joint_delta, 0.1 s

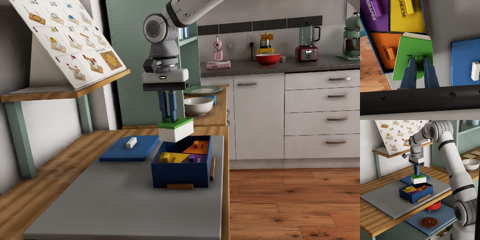R joints 26 36 82 0 62 -104, 608 -272 150, 0 0 -100, 98 -21 0, 11. Torso joints 520. Camera 536 536 366, 5 -96 -27, -100 -3 -8

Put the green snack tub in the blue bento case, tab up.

R506498507500495439496
